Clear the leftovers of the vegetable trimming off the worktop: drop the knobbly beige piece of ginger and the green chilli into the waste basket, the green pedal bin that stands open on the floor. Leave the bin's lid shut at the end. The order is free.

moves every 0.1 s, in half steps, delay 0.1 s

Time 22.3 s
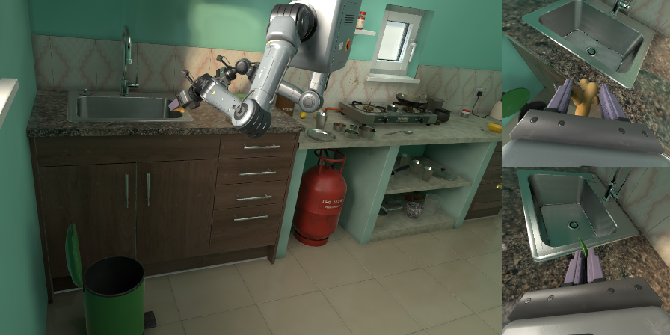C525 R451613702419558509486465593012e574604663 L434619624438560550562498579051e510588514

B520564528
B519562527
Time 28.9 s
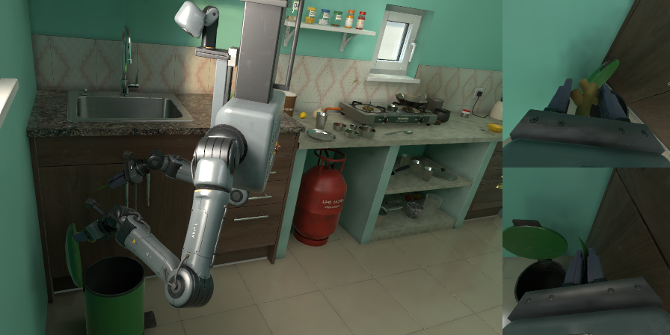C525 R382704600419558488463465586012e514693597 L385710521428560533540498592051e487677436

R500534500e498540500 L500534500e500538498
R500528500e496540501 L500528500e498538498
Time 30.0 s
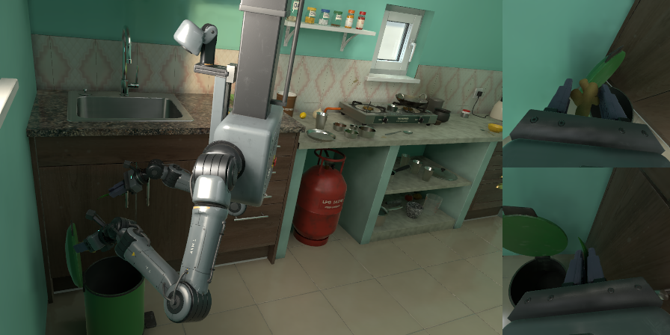C525 R382712600419557488463465586012e515702597 L385718521428560534540497591051e487687438

R553540512506488501500 L519570576502508502500
R549540512506488501500 L521570576504508501500
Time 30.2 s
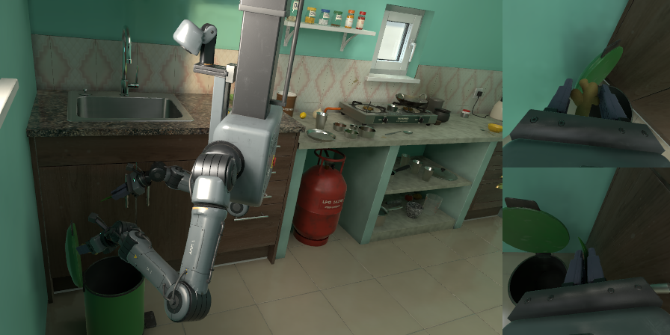C525 R389717601419557485458462583012e520702597 L388728531429559537544497590051e487691443

R544542507506488501500e544500521 L518570572505510503500e507530554
R543540505507486503500 L513568569503510504500
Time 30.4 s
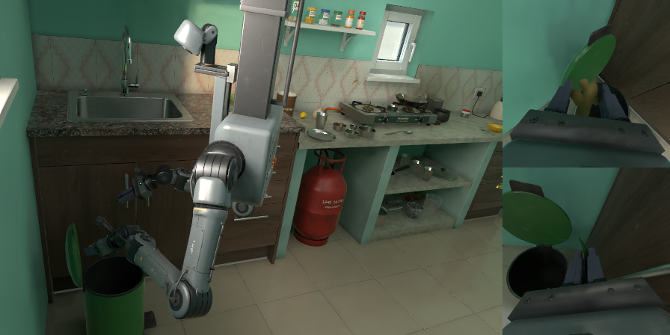C525 R393721602420557484455461580012e525702599 L390734538429558540547496588051e488694449

R546540507505486503500 L516570570502508502500
R548540510504488501500 L518570572504508501500
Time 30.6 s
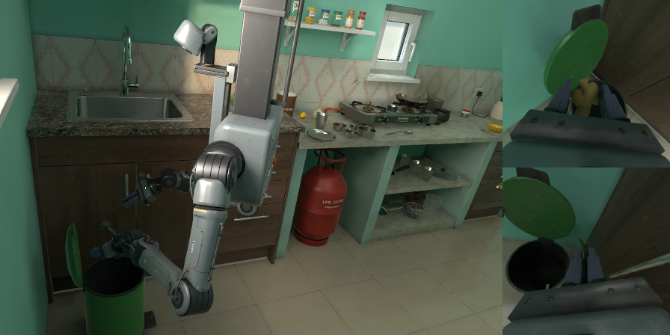C525 R398725602420557481452458577012e530702601 L391741545430557543550495587051e488697455

R548540508506488501500 L518570572504510501500e482514548
R546540509506488501500 L515572564502508502500e471510543
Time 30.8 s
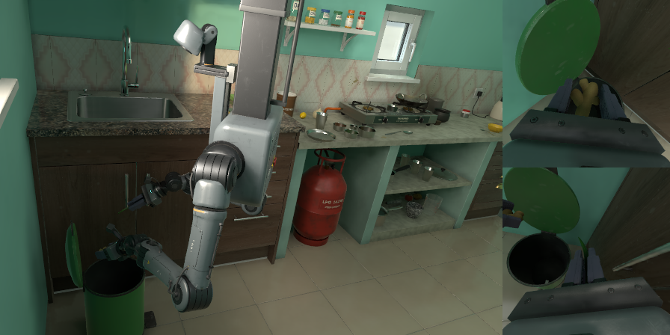C525 R403730603421557478448456574012e535701603 L393749553431556546553494585051e486699461

R544540507506488501500 L509572553502506502500
R546540507506488501500 L506574546502506502500
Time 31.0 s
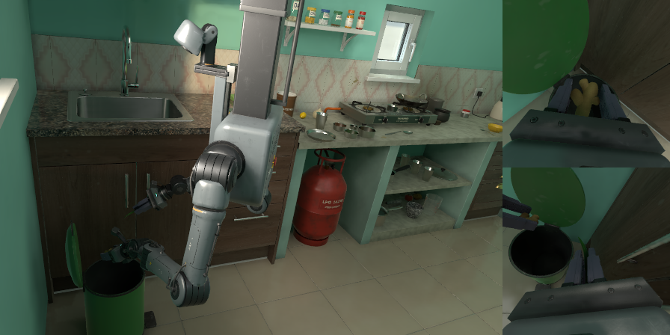C525 R409734604422557476445455570012e540700605 L395758560432555549555494583051e483700466

R548540506504488501500 L502578536
R548540508505486503500 L498578523500502500500
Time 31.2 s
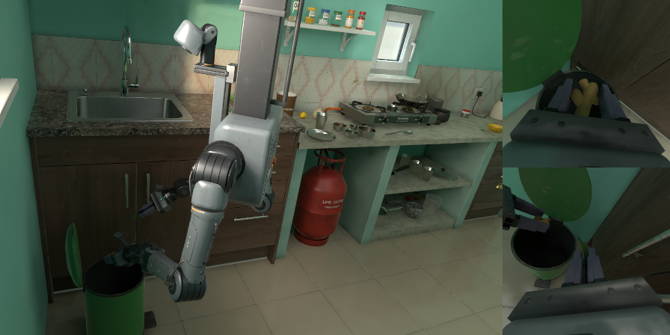C525 R414738605422557474442453567012e544698607 L395766565433554551557494582051e481701473

R546540509507486503500 L492578513e469502546
R542538507506488501500 L489572508500500500532e465498544
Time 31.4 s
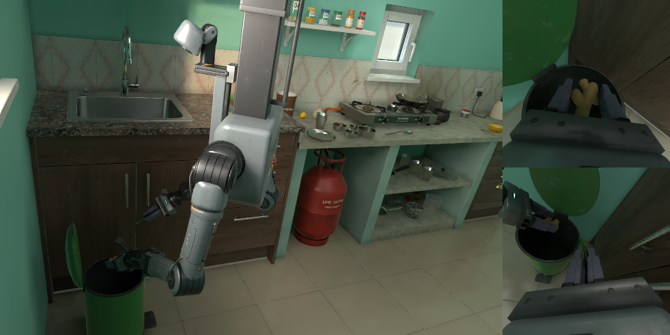C525 R419743606423557471439451562012e547697610 L395775568433554551557493582051e478701478

R523522502 L492542501e481498530
R506508501 L498514498e495498509
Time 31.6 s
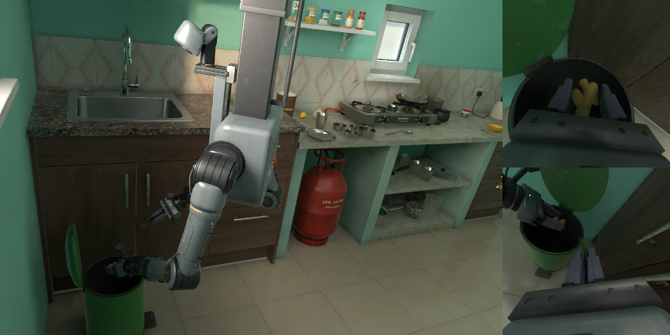C525 R424747606424557469437449559012e549696611 L393782568433554551557494582052e476701482

hold
R500500498
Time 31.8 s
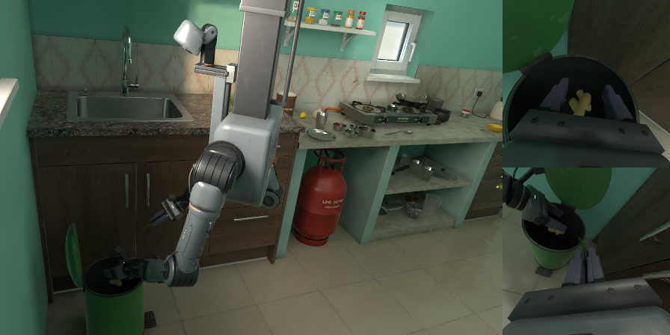C525 R424747607424557469437449559012e549696611 L393783568433554551557493582079e475701482

hold
R497502494 L502492502
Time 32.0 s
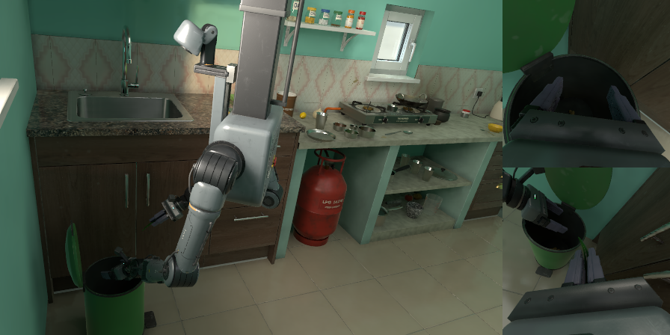C525 R424747606424557469437449559012e549696611 L393783568433554551557494582083e475701482

R480512467 L506456497
R461524434500498500500 L510420486
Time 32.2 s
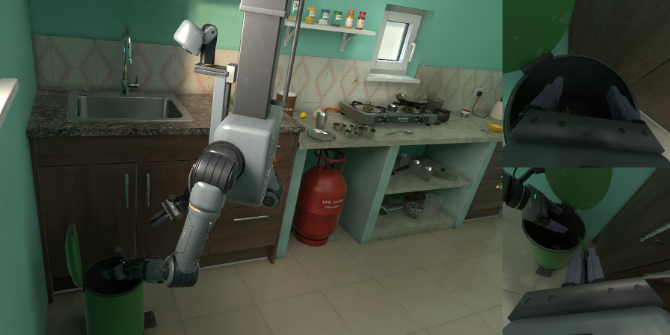C525 R423748605424558469437449559012e548697609 L394781568433554551557493582083e476701479

R451528415 L510412460500500498500
R449528415 L504424439e521486417
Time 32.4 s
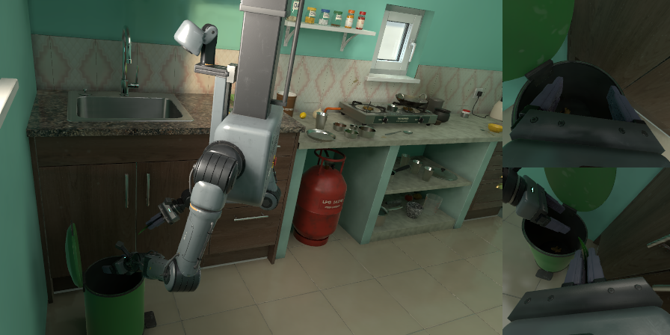C525 R418751597425557468437449558012e543699604 L395771567433554551557493582083e478700470

R452528419500498500500 L501450421
R455528424 L497476409500498500500
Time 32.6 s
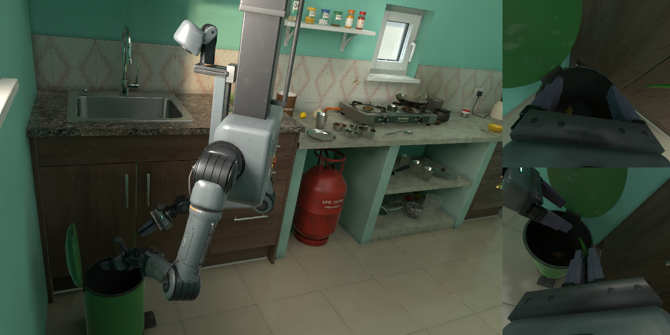C525 R412754588425557468436449558012e538700599 L395763558433555551557493582083e480698460

R455530426e454506469 L494492402500498498500
R455534426e451506474 L491498396500498498500
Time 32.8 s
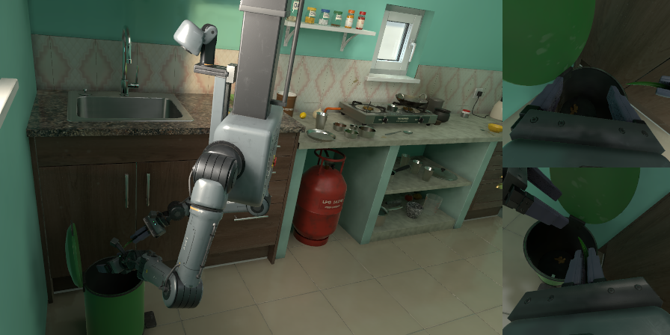C525 R407757579425557467436449558012e533701596 L395761548433555550556493582083e481694452

R459544434502498500500 L491498394
R465552445 L493498396498498498500
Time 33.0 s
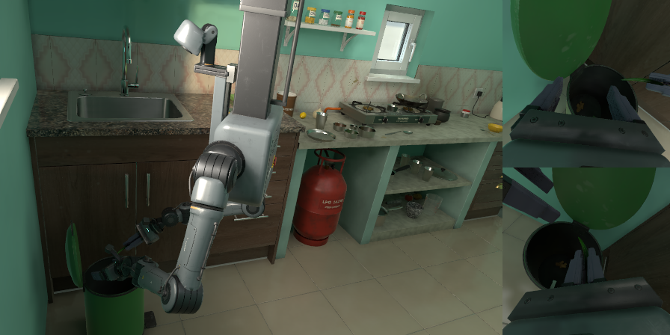C525 R402761571425557467436449558012e527701593 L394761536433556550556493583083e482690444

R474562464 L492498400
R481570481 L494500400500498498500
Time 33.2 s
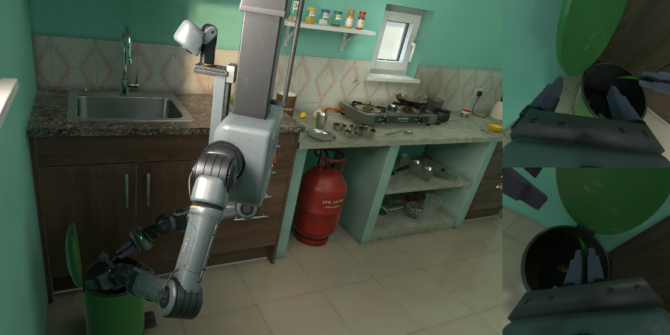C525 R398768566425557467436449557012e521701592 L393761524433556549555493583083e482686436

R486572490 L492500400
R489568494500500500540 L493500406
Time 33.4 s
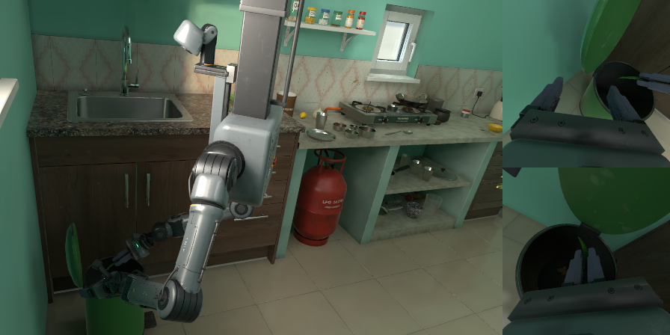C525 R396776564425558467436449557012e515702592 L392761513433557548554493584083e483681430

R494542499500500500540 L494500440498498500500
R498512502500500498540
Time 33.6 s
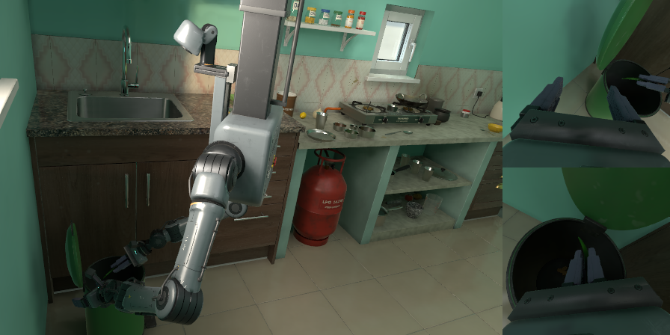C525 R395783563425557467436449557012e510702593 L391761503433557548554493584083e483677427

R503502506500500498540
R505502505500500500530
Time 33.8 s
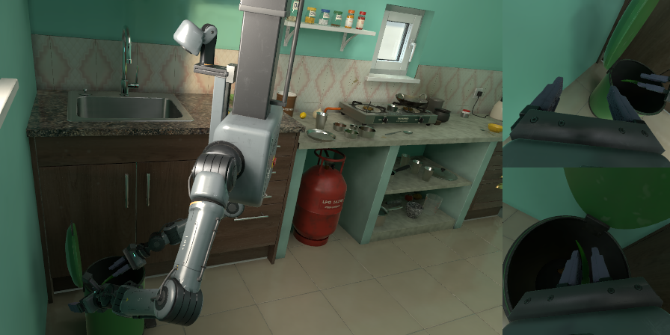C525 R395783563425558467435449557037e510702593 L391761503433557547554494584083e483677427

L500500500
hold
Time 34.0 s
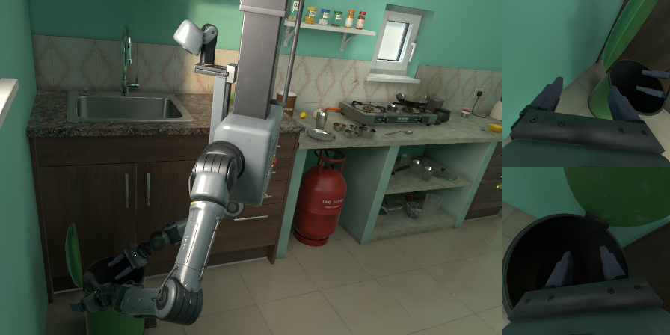C525 R395783564425558467436449557060e510702593 L391761503433557547554494584083e483677427

hold
hold
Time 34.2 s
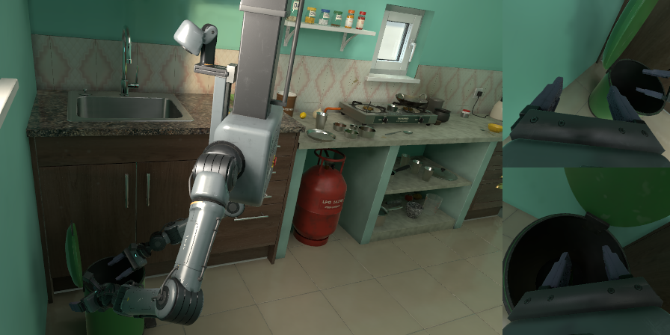C525 R395783563425557467435449557060e510702593 L391761503433557547554494584083e483677427

hold
hold
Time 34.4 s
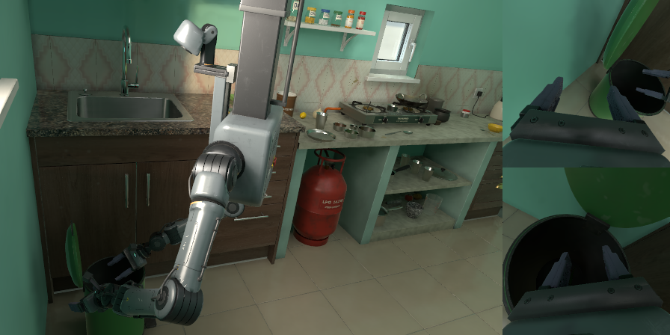C525 R395783563425557467435449557060e510702593 L391761503433557547554494584083e483677427

hold
L500500500
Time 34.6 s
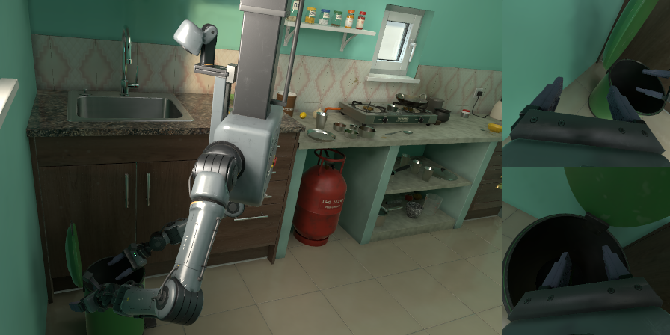C525 R395783564425558467435449557060e510702593 L391761503433557547554494584083e483677427

hold
hold
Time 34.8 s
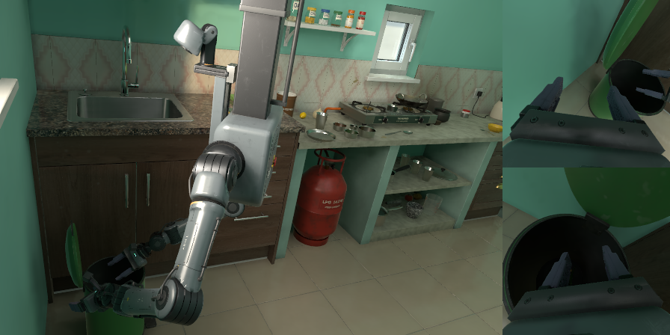C525 R395783563425558467435449557060e510702593 L391761503433557547554494584083e483677427

R503458504512490498500 L502498502
R505416505522482496500e549504512
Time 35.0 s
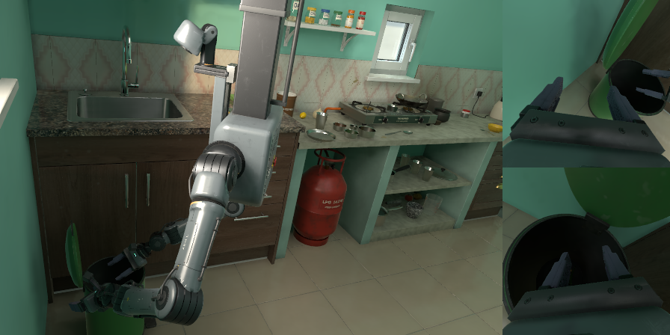C525 R395780564427559467433447553060e513702593 L391760503433557547554494584083e483677427

R507404503526478496500e541502517
R502408500526476496500e523502518
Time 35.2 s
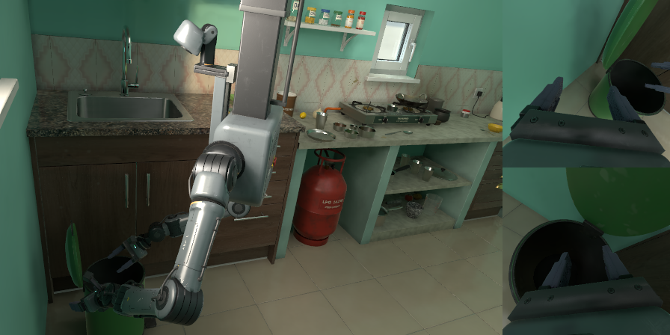C525 R396769564431564467429444542060e518702595 L391760503433557547554494584083e483677427

R491410495526476498500e501502518 L498498500
R481416493526478498500e483502519
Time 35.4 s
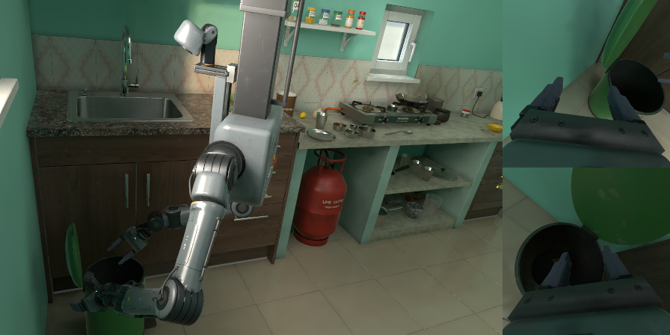C525 R396759564434568467424441529060e519702597 L392760503433557547554494584083e483677427

R472422490526478498500e464502518
R467424487526478498500e450502516
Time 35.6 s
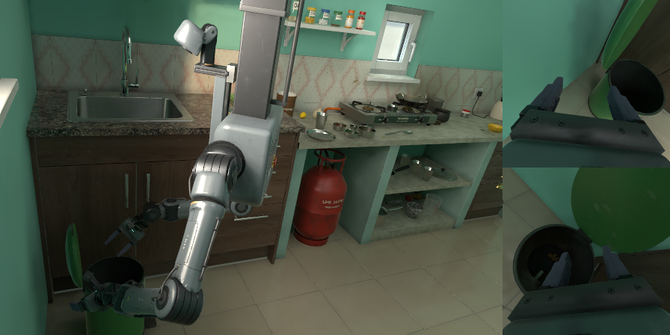C525 R393750563438572469422440517060e515702599 L391760503433557547554494584083e483677427

R463428486526478496500e438498514
R459428486526478496500
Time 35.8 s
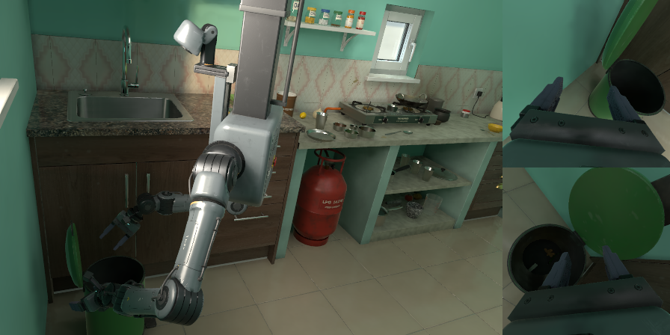C525 R389742561442576471420440504060e508702601 L391760503433557547554494584083e483677427

R457428485526476498500
R457428483526476498500
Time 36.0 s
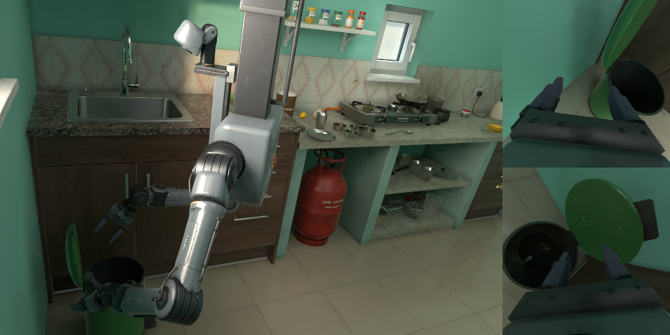C525 R384734560445579474420441490060e500701601 L391760503433557547554494584083e483677427

R454428481526478496500
R450428480522482496500
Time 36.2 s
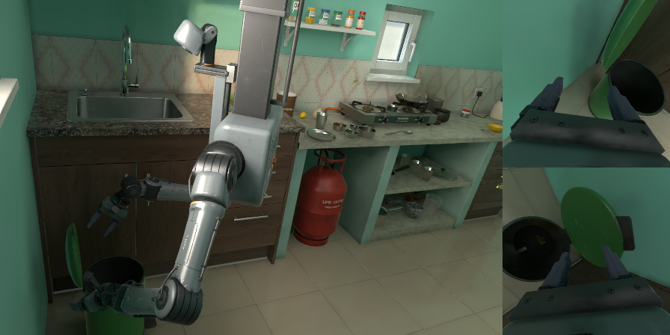C525 R379726558448582477420444478060e491699601 L391760503433557547554494584083e483677427

R443430475514488498500
R443436473508492499500
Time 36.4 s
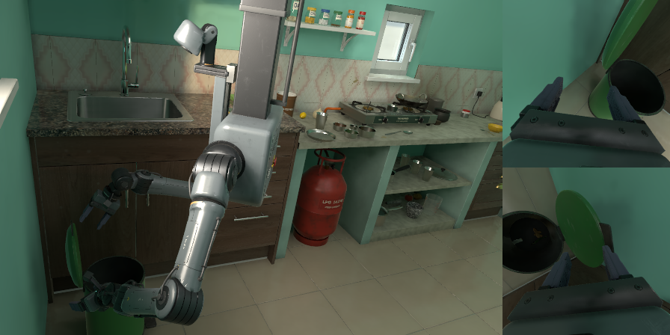C525 R373718555450584480421446470060e482695598 L391760503433557547554494584083e483677427

R463460484
R489488496
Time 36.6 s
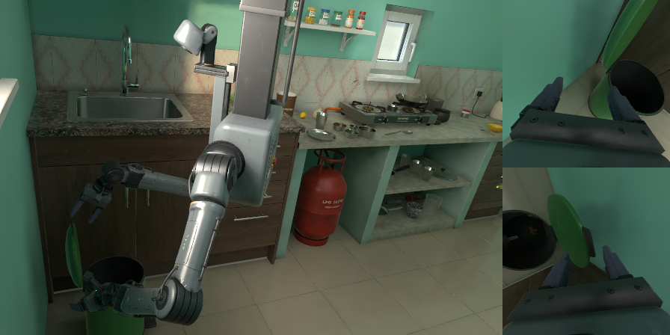C525 R368713553451585480422447468060e476692596 L391760503433557547554494584083e483677427

hold
hold
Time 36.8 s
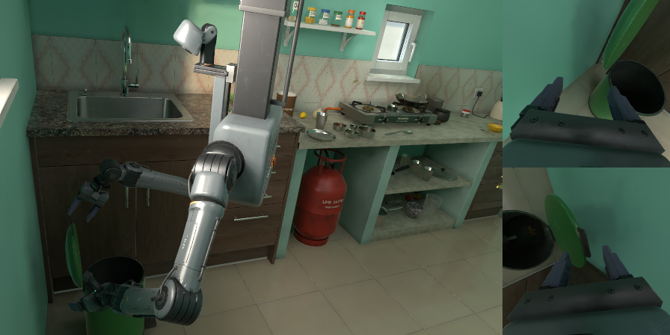C525 R368713553451585480421447468060e476692596 L391760503433557547554494584083e483677427

hold
hold
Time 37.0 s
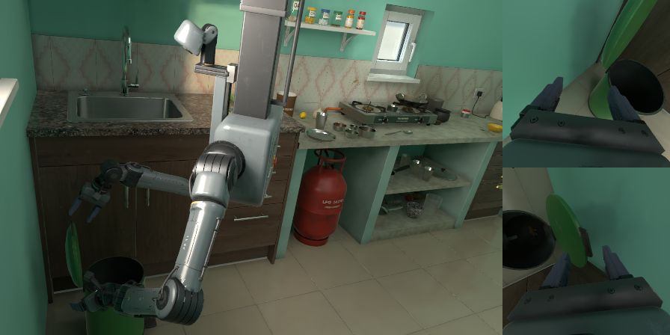C525 R369713553451585480421447468060e476692596 L391760503433557547554494584083e483677427

R496500499 L496500499
L498500500
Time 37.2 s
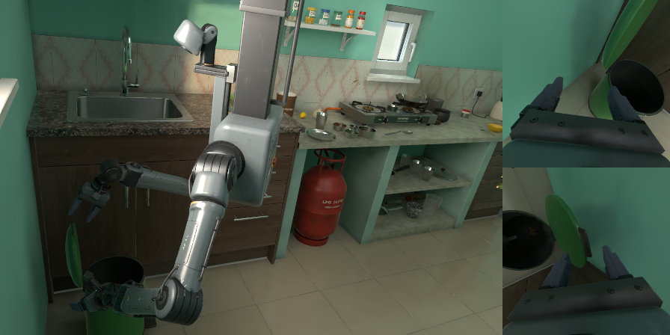C525 R368713553451585480421447469060e476692596 L391760503433557547554494584083e483677427

hold
L500500500
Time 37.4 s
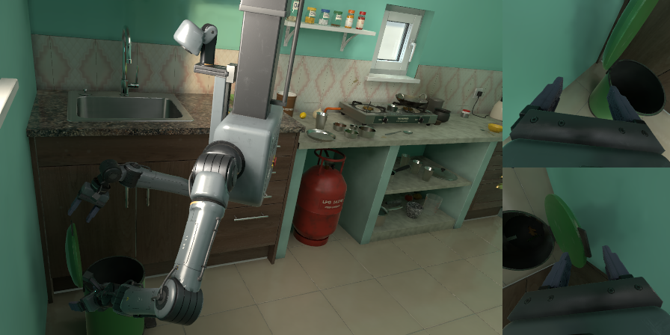C525 R368713553451585480421447469060e476692596 L391760503433557547554494584083e483677427

hold
hold
R487528494
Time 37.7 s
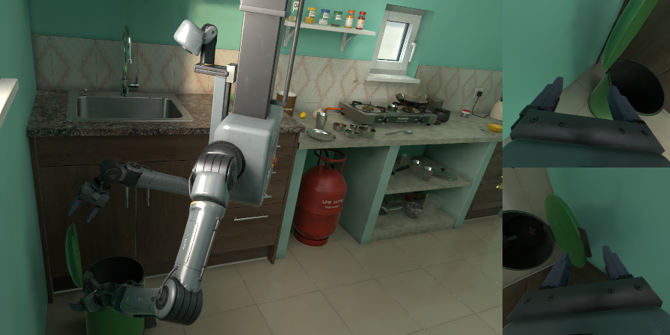C525 R368713553451585480421447469060e476692596 L391760503433557547554494584083e483677427

R476556490
R472564488
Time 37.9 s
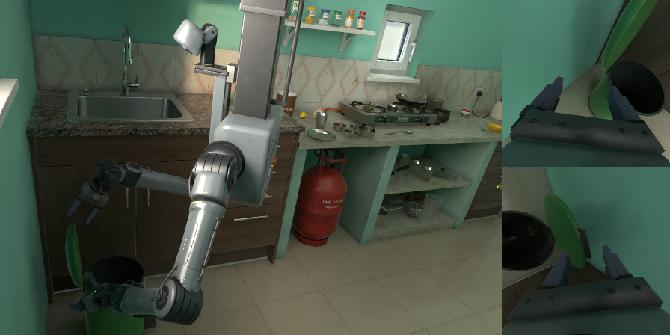C525 R366717552451585480421447469060e474691596 L391760503433557547554494584083e483677427

R478558489e484492511
R507534503499500504500
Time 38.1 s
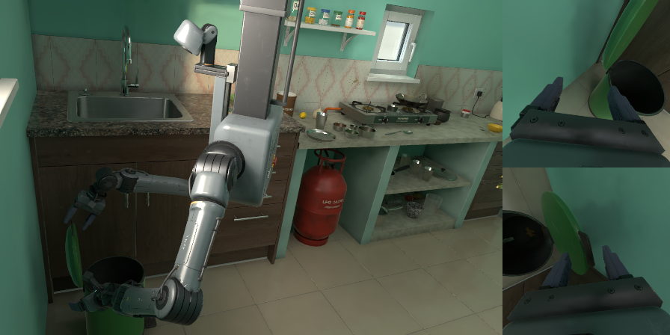C525 R363724551451585480421447469060e472690597 L391760503433557547554494584083e483677427

R540510520495500509500
R561504528494500511500
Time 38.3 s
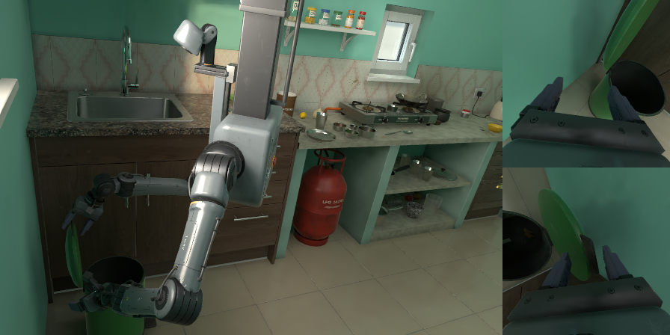C525 R366727552448583479423444469060e477693600 L390760503433557547554494584083e483677427

R570508533496500513496
R577516534496500513500
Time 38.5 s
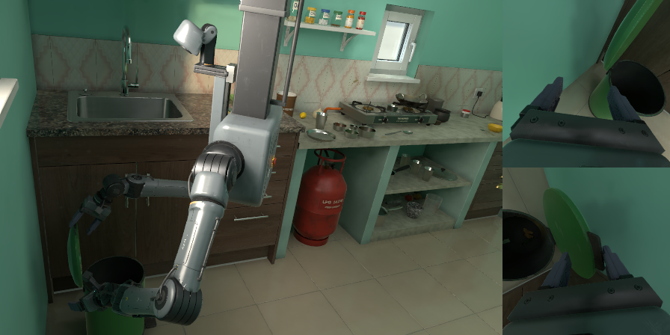C525 R372727555445580478425440470060e486698605 L391760503433557547554494584083e483677427

R581526537494500515500
R581532537492500515500e604520566
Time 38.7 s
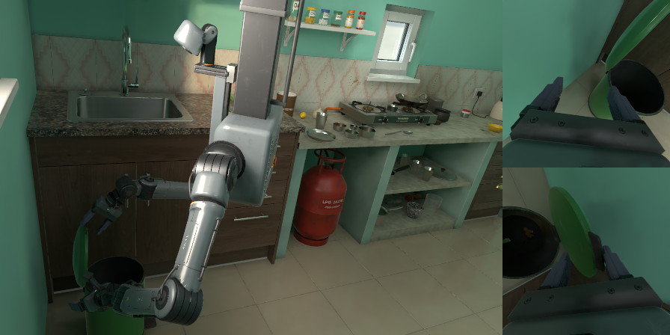C525 R380729559440577476429436471060e498701610 L391760503433557547554494584083e483677427

R581538537493500517500
R579542536493500517496
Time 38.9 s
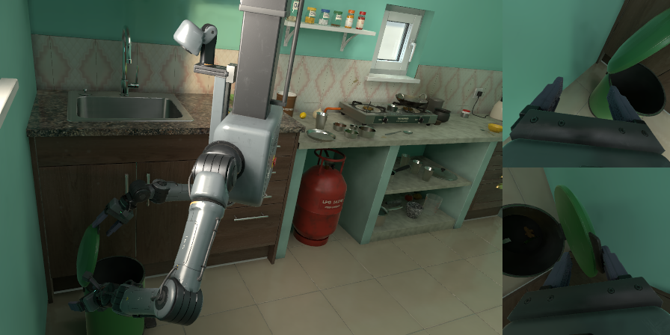C525 R389732563436572474433431473056e509702618 L391760503433557547554494584083e483677427

R575546536493500517500
R570552533491498520496
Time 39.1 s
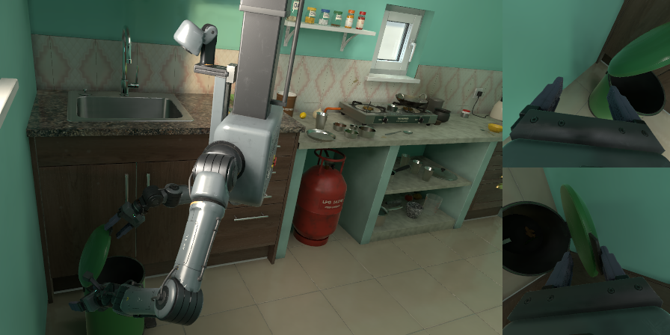C525 R398737567431567472438426475052e520701624 L391760503433557547554494584083e483677427

R566560530491500520500
R564566530493500517497
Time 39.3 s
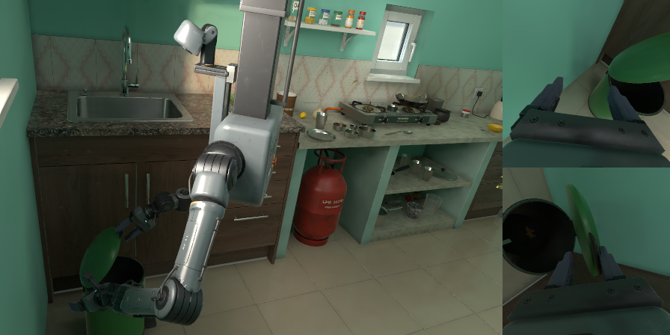C525 R406743570426560470444420477048e529700628 L391760503433557547554494584083e483677427

R559570527493500517500
R551574524493500517500
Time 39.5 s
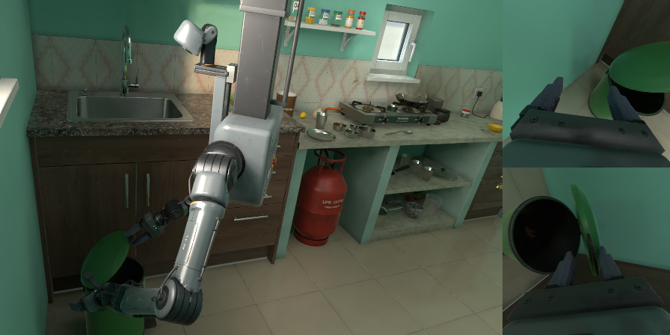C525 R413751574422555468449416480045e536698630 L391760503433557547554494584083e483677427

R542574519494500515500
R533568515496500513500e508498499
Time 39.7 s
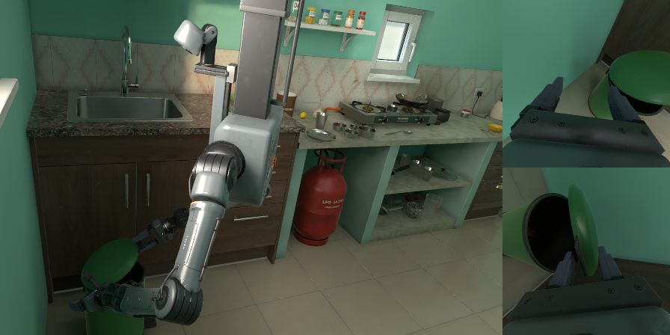C525 R418759576419549467455413482045e538697630 L391760503433557547554494584083e483677427

R524560510495500509500e497502496
R518550509497500507500e494504491
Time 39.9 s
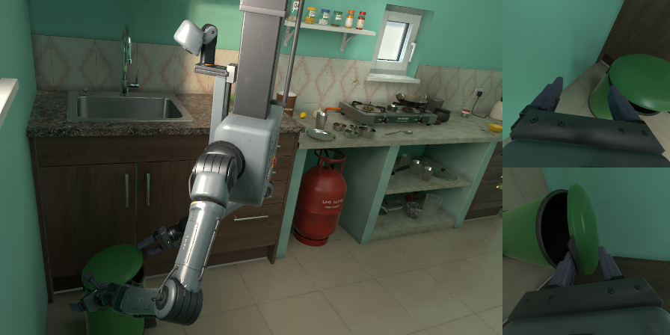C525 R422767577417544466459410483045e538697629 L391760503433557547554494584083e483677427

R513542508497500507500e492504489
R509536505e490506489
